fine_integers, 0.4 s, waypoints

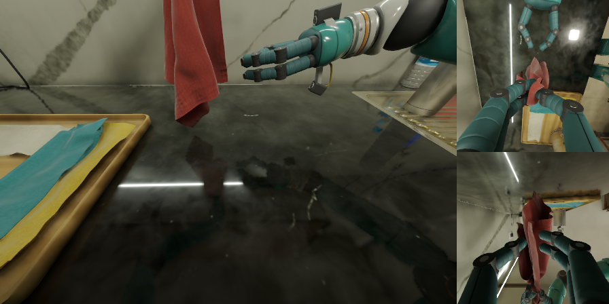R 494 -40 989, 2 97 -25, -100 2 0, 20, tips 0 -19 145, 12 18 146, -12 18 146. L 498 41 1146, 0 -1 -100, -100 -4 0, 0, tips 0 7 144, 12 -2 147, -12 -3 146. Base. Head 0 42. Camera 192 0 1053, 74 0 -67, 0 -100 0
49360,-3973,98879,-13768,13970,10672,1950,0,-1872,14499,1152,1785,14632,-1151,1791,14601,49822,4056,114562,22616,-21730,73,0,0,741,14435,1152,-162,14650,-1151,-283,14612,0,0,0,-5,7342

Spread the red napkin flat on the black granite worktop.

49429,-909,98406,-13429,13958,10648,2180,0,-2025,14529,1152,1880,14657,-1152,1866,14625,49827,4073,114558,22607,-21735,72,0,0,-1148,13373,1152,1475,13732,-1151,1233,13794,-2,22,0,-1,7338
